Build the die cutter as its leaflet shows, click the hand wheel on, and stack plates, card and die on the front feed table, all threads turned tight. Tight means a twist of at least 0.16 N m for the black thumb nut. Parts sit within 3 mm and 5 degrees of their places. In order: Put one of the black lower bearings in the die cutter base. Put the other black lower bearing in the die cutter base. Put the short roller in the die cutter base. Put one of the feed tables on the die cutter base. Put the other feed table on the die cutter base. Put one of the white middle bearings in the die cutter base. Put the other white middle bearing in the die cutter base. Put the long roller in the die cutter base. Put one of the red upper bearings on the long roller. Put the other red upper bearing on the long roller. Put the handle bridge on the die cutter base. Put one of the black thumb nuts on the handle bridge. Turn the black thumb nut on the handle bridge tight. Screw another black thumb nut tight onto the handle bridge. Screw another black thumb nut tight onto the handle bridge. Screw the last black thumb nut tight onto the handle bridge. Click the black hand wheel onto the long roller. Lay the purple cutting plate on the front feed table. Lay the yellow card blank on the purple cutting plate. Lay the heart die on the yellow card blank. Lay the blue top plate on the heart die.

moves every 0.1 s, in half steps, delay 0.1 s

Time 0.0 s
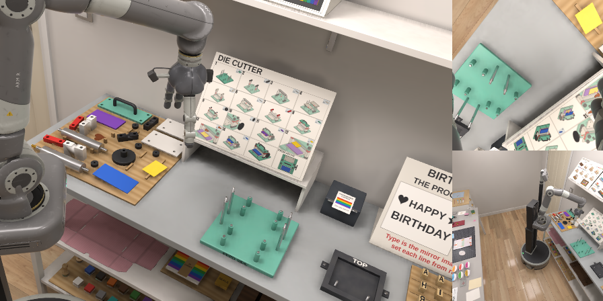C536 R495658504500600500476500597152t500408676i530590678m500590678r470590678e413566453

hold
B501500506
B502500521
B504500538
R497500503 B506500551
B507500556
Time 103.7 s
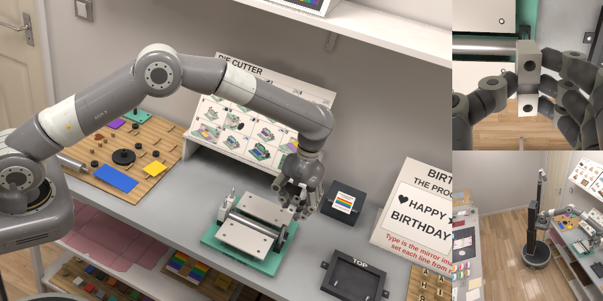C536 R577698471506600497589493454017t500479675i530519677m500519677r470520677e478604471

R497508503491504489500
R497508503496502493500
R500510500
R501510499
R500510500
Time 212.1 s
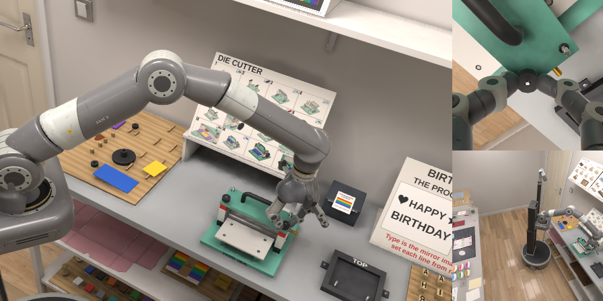C536 R575710466500600500595500532017t500479675i530605672m500519677r470606671e481607467

Ri500497502r500495503
R500496500i500497502
Ri500496502r500497501
Ri500498501r500499500
Rr500498501
Ri500499500r500496502
R499498501501504501500
R499498501501514501500
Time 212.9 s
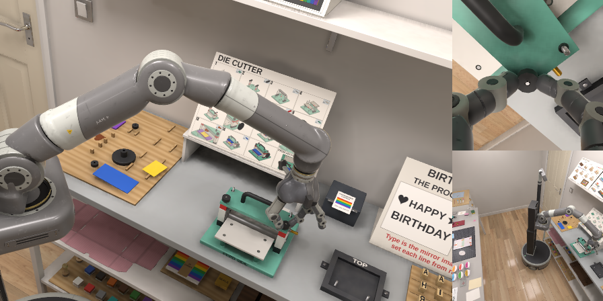C536 R575710466500600500595500532017t500479675i530600674m500519677r470599675e481607467

R500496500500522500500i500497501r500498501
R499496501500524500500
R499498501500524500500i500496502r500498501
R500498500500526500500
R499496501500526500500
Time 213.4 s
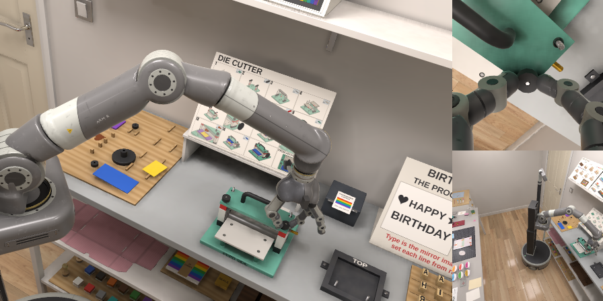C536 R575710466500600501599500512017t500479675i530596676m500519677r470597676e481608468

R500496500500526500500
R500496500500524500500
R500496500500516500500
R500498500500510500500
R500500500500500500500
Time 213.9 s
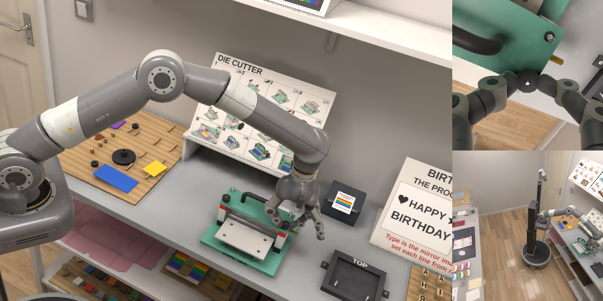C536 R574710466500600501600500492017t500479675i530595677m500519677r470596676e481608469

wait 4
Rt500521491m500468484
Rt500508497m500487495
Rt500499500m500501500
Rt500498500m500502500
Rt500497500m500503500
R500500500500500500500t500497500m500503500
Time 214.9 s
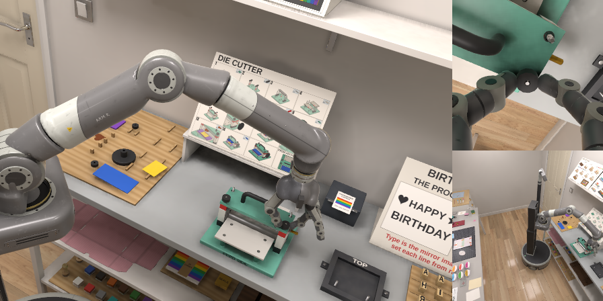C536 R575710466501600501600500493023t500476675i530595677m500522678r470596676e481608469

Rt500497500
hold
R500498500i500512493m500502500r500512494
R500484500t500499500i500517491r500517490
R497466500t500497500i500523485m500504500r500520487
R486446509t500495500i500518488m500505500r500515489
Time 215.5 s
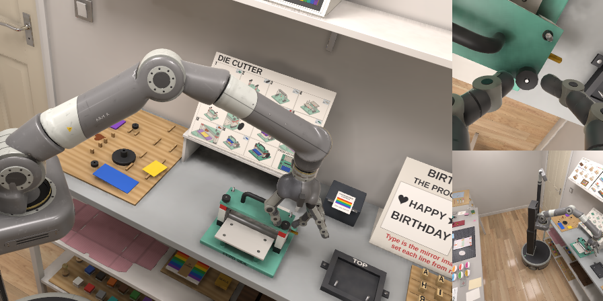C536 R574706466501600501600499494030t500472675i530610668m500526678r470611668e480606469

R472432521i500513490r500511491
R446444540500498500500r500507494
R418472558i500503497r500505496
R406490568499498501500i500503497
R405496572499496501500i500504496
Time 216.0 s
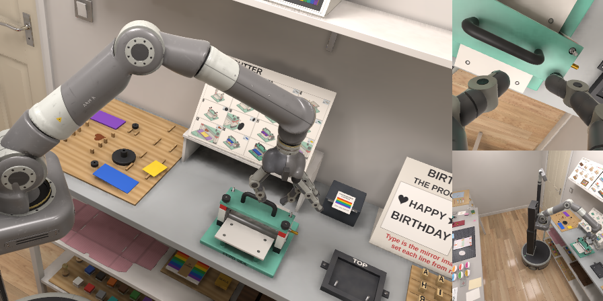C536 R558695478502600501600499495038t500468676i530621660m500530678r470625657e464591474

R406500571
R406500568500498500500i500505496r500501499
R404500569i500503497
R406500571499498501500i500503497
R406500571r500502498
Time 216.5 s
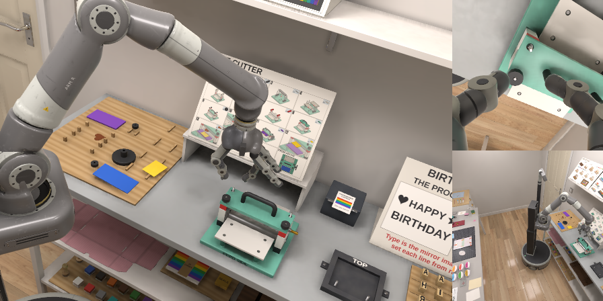C536 R531694498502600500600498497038t500468676i530624658m500530678r470623659e445579477

R406500571499498501500
R406500568
R406500568501498501500
R407500569501496501500
R406500571
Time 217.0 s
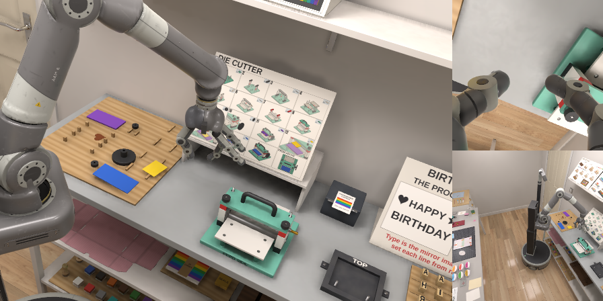C536 R505695518503600501600497499038t500468676i530625657m500530678r470623659e430573477

R404500569
R404500569500498500500
R407498569
R407500569499498501500r500503497
R406500571500496500500
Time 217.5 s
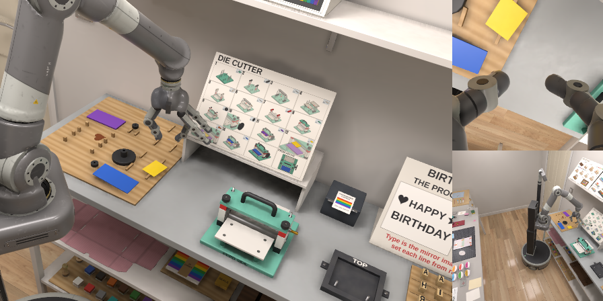C536 R479694538503600500600497500038t500468676i530625657m500530678r470623659e420571478

R406500571
R406500568
R406500568501498501500
R407500572e473508529
R409504574500498500500
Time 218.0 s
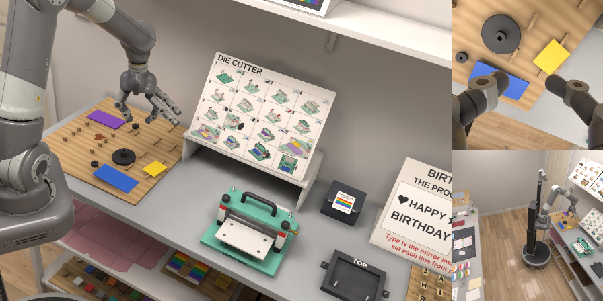C536 R450695560503600500600497502038t500468676i530625657m500530678r470622659e413572483

R417514579500496500500
R433526585
R460544592500498500500
R486560594500498500500
R510572592501496501500
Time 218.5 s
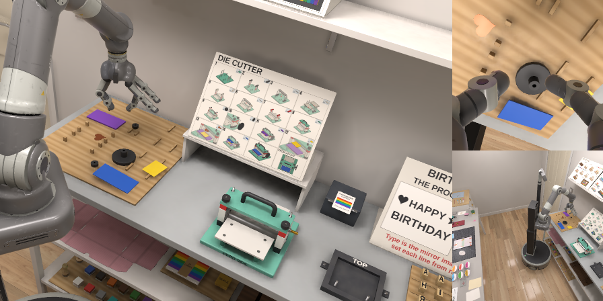C536 R438704583504600499600496505038t500468676i530625657m500530678r470622659e410582503

R531574584
R538574577503498500500
R538570571
R529552554
R521532533
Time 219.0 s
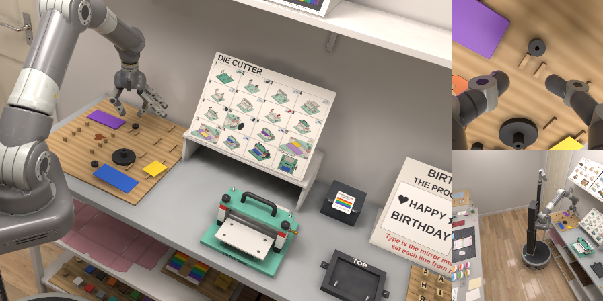C536 R446723603504600498600497506038t500468676i530625657m500530678r470622659e417602524

R513514515504498498500
hold
hold
hold
hold
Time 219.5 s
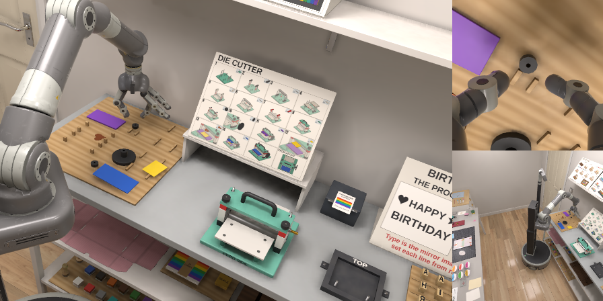C536 R447725605504600500600496507038t500468676i530625657m500530678r470622659e417604525

R501514499
R503530500
R503542500
R503548500
R501540499
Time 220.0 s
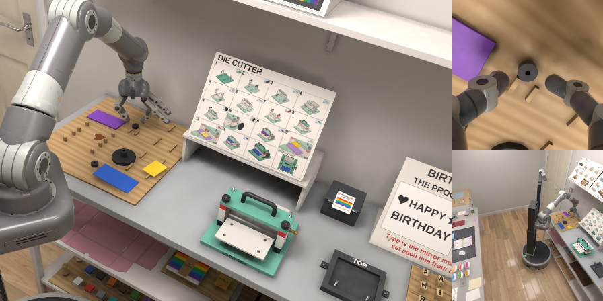C536 R448734605504600500600496507038t500468676i530625657m500530678r470622659e418608528

R501526499t500503500m500496500r500502498
R501512499t500511500m500488500
R501504499m500488500
Rt500511500m500495500r500503497
Rt500505500m500496500
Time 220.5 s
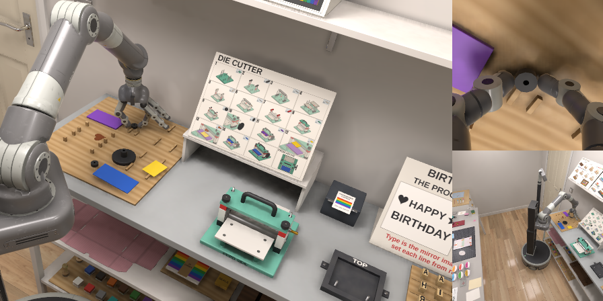C536 R447737605504600500600496507023t500474676i530625657m500521678r470621660e419610529

Rt500502499i500499501m500495498r500503497
Rt500504498i500494505m500490496r500500499
R504504498t500507497i500493506m500487495r500496503
R504490498i500493506m500489496r500493505
R501472493i500492506r500494504
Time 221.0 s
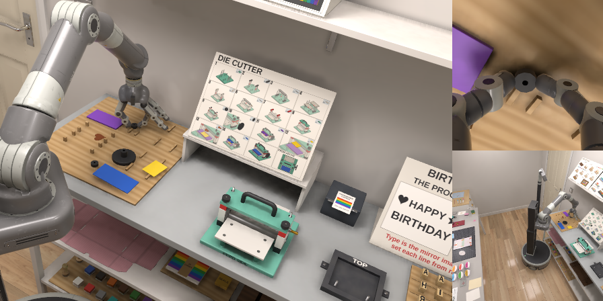C536 R448736605504600500600496507020t500474676i530619662m500518677r470613666e419609529

R488450472t500508498i500492506r500496502
R474438448i500492506
R467432433500502500500i500492505r500502499
R465432426i500492505
R471434423i500492505
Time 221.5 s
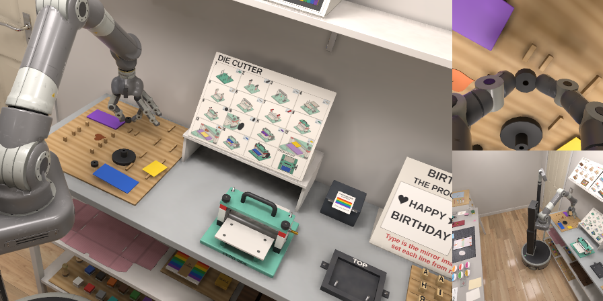C536 R440718589504600501600496506020t500475676i530606671m500519677r470607671e414592515

R478436419i500492504
R499442414
R520450412
R546464417i500496502
R566476422
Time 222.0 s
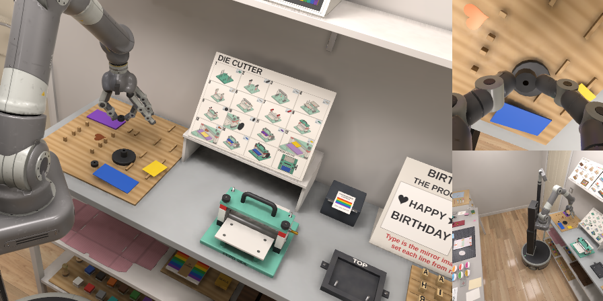C536 R443705568505600502600495506020t500475676i530598675m500519677r470608670e412577493

R580488430
R584496437
R587500439
R587500439
R587498439499502499500
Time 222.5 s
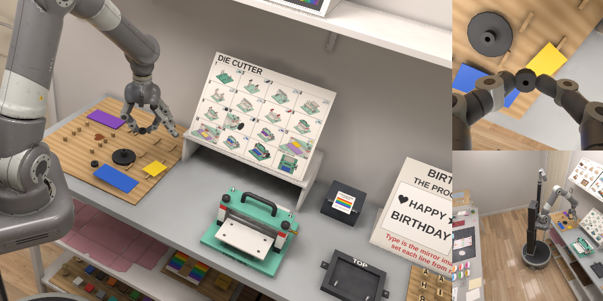C536 R466704550504600501600496507020t500475676i530596676m500519677r470608670e419574485

R586498441
R586498441
R587498439
R587500439
R587500439
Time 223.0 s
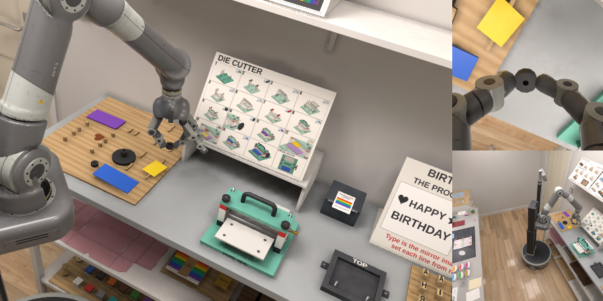C536 R491703532504600500600496506020t500475676i530595676m500519677r470608670e427574482

R586500441
R586498441
R587498439
R587500439500502500500
R587500439
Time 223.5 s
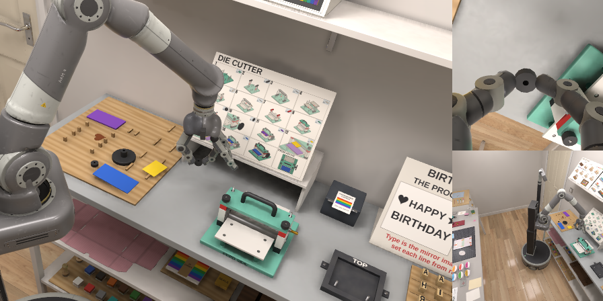C536 R517703514504600500600496505020t500475676i530595676m500519677r470608670e439578480

R586498441
R585500442
R578502447
R557504460
R535504475
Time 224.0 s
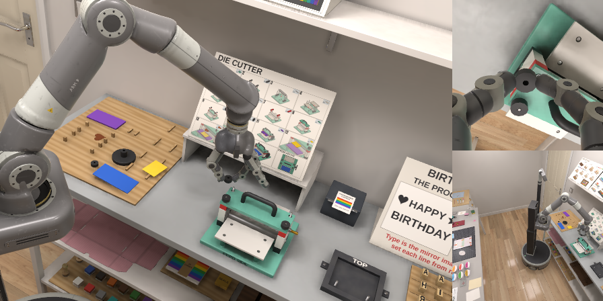C536 R537704500504600500600496505020t500475676i530595676m500519677r470608670e451584479

R515502490
hold
hold
hold
R500500500
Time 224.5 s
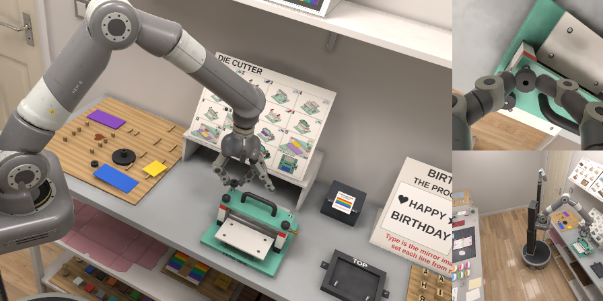C536 R538704499504600500600496505020t500475676i530595676m500519677r470608670e452584478

R501504499
R503508500
R503510500
R501510499
R499508499
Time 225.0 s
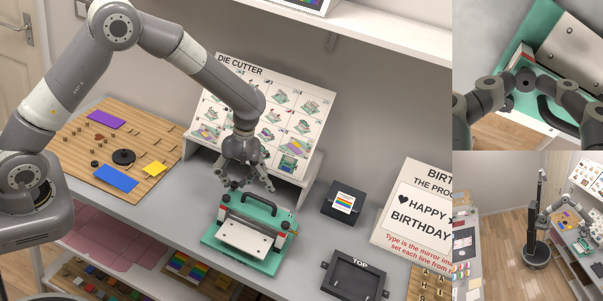C536 R539706499504600500600496505020t500475676i530595676m500519677r470608670e454585479

R500508500
R500508500
R500508500
R500508500
R500508500t500508497i500499500m500491497
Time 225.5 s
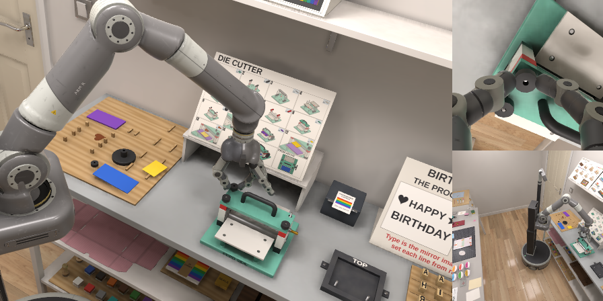C536 R538708499504600500600496505020t500475676i530595676m500519677r470608670e454586479

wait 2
Rt500506498m500493498
R501502499t500502499m500497499
Rt500499500m500501500
Rt500498500m500502500
Rt500497500m500503500
hold
R500500500t500498500
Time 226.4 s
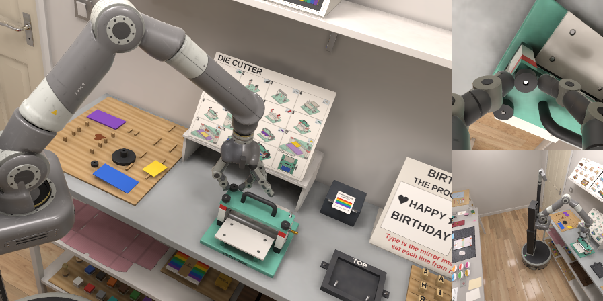C536 R539709499504600500600496505027t500472676i530594676m500522678r470608670e455586479

Ri500502499m500502500r500501499
R497500500t500501500i500515492m500503500r500508494
R489498500499500504500t500501500i500520489r500511492
R477496495500500508500i500520488r500511492
R471498478i500516489r500507495
R478500462500500503500r500506495
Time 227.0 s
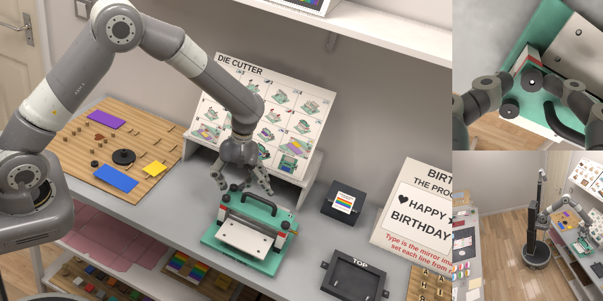C536 R535709498501600500600499505035t500472675i530615665m500531679r470616664e453585478

R527500471m500492498r500506495
R576500498m500491498e550540517
R550504525i500501499m500497500r500504496
R497504541i500501499m500500501
R492498558i500502498
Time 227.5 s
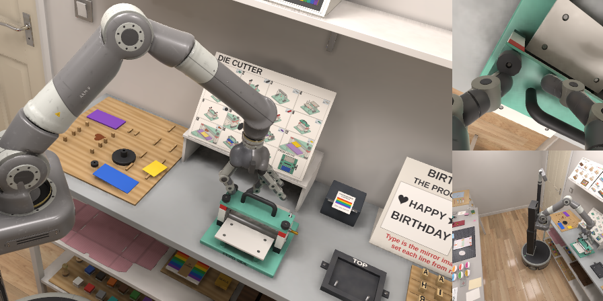C536 R543709494499600499600501505030t500471676i530622659m500524678r470622659e459589480

R506502569t500503500m500501500r500504496
R473502543t500508499r500505496
R426500499t500508499i500503497
R448494470t500503499
R500498462t500500499i500504496
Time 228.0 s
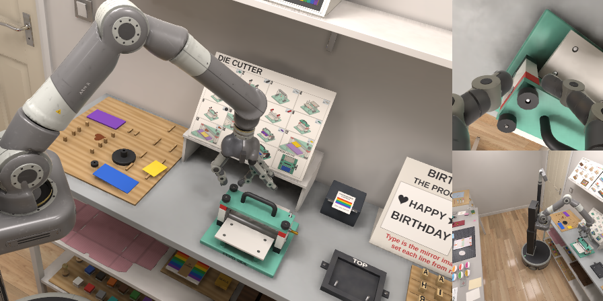C536 R533708503501600500600499505032t500473676i530621660m500528679r470623658e453585481

R510504446t500499500i500503497m500495499
R494502437m500493498
R527498462m500490498
R575500502i500503497m500490498
R552506527m500498500
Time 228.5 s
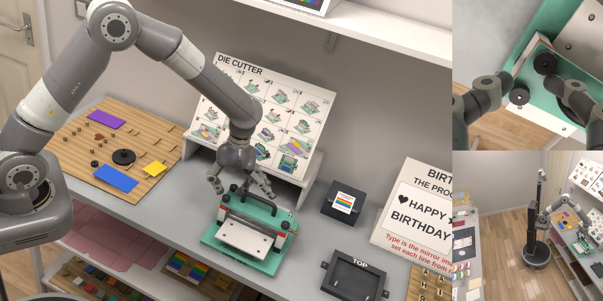C536 R541708494500600500600500505029t500472676i530620661m500524678r470625657e458588478

R500502538i500503497m500501500
R493496557t500503499i500503497
R508500565t500505499i500503497
R474502539t500508498i500503497m500501500
R426500499t500509498i500503497
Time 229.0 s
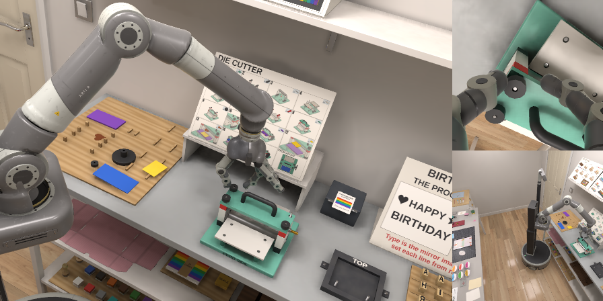C536 R542709505500600500600500505032t500469677i530618663m500525678r470625657e457589483

R448496473t500503499i500503497
R502498460t500500501
R511504444t500498500i500505496
R495502435i500506495m500494499
R527498462t500499500m500491498
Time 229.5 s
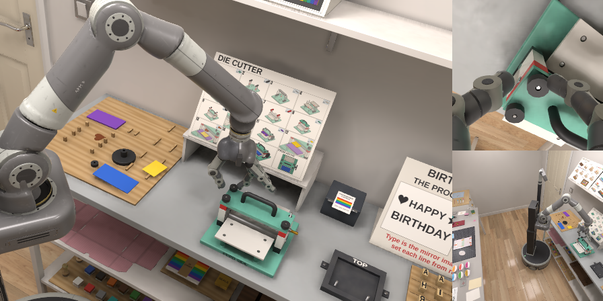C536 R534709496500600500600500506036t500473676i530617664m500533679r470625657e453584478

R575500502i500505496m500491498
R552506527i500505496m500498500
R500502538i500505496m500501500
R493496557t500503500i500504497
R508502565t500505499m500502500
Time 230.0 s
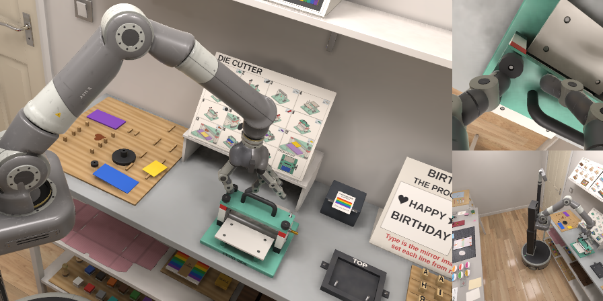C536 R541708497500600500600500505033t500467677i530623659m500524678r470625657e459590481

R473504538t500508498
R426500499t500508498
R448494473t500503499
R502498460t500500501
R511504444t500499500m500496499
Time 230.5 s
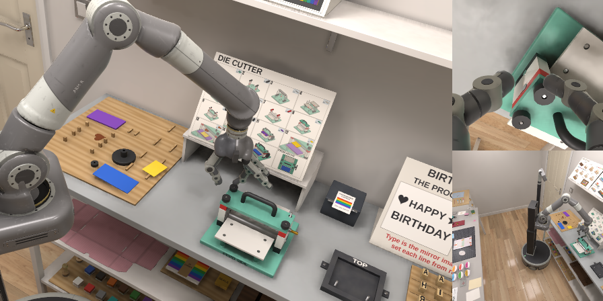C536 R533708503501600501600499506033t500474675i530624658m500530679r470625657e453585480

R495502435m500494499
R527498462t500499500m500490498
R575500502m500490498
R553506528m500498500
R500502538m500501500
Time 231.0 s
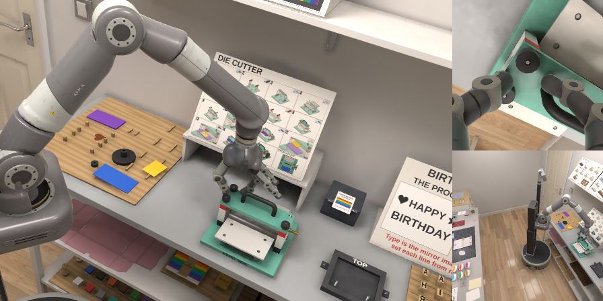C536 R543709494500600500600500505030t500470676i530624658m500523677r470625657e459589479

R492496555t500503500
R516502565t500505499m500502500
R524504542t500508498
R513502507t500509498
hold
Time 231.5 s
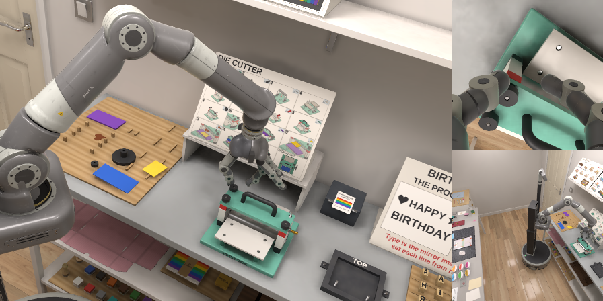C536 R544709505500600500600500505031t500471676i530624658m500525678r470625657e460592483

Rt500504499
R494498497
R459498491
R427500484
R451500479t500499500
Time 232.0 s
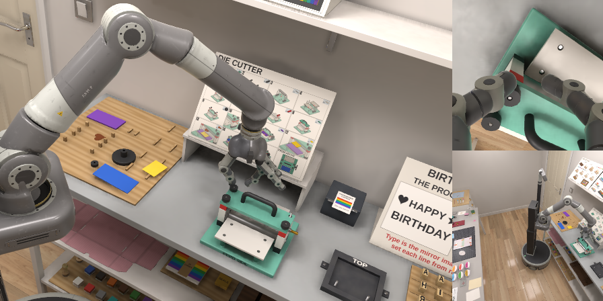C536 R538709504500600500600500505026t500476675i530624658m500526678r470625657e455587481

R494500478t500497501
R510504471t500496501
R505500463m500496500
R493498466m500494499
R494500475
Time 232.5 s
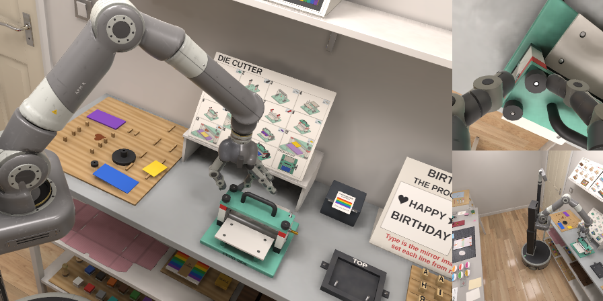C536 R535709497501600500600499505034t500473676i530624658m500531679r470625657e454585478

R524502487m500491498
R555500500
R537502513m500498500
R502502521m500502500
R490498531t500502500m500503501e491502519
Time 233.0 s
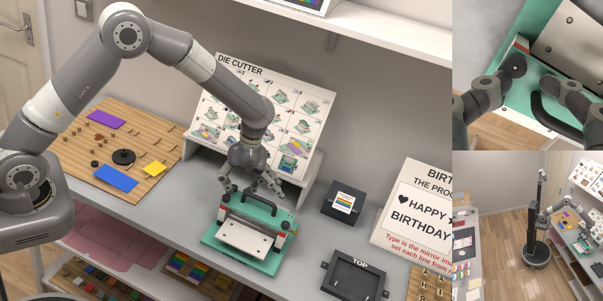C536 R542709495500600500600500505029t500470676i530624658m500523678r470625657e458588479

R497502535t500503500
R508502535t500504499
R508500527t500505499
R476500513t500507499
R445500500t500507499
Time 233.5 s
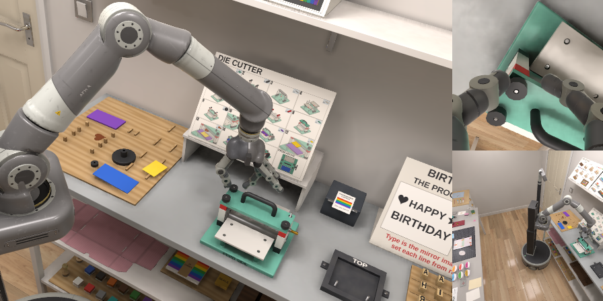C536 R541709503500600500600500505032t500470676i530624658m500525678r470625657e457589483

R461496488t500502499
R498498479t500499500
R512502470
R506500464m500495498
R493498466
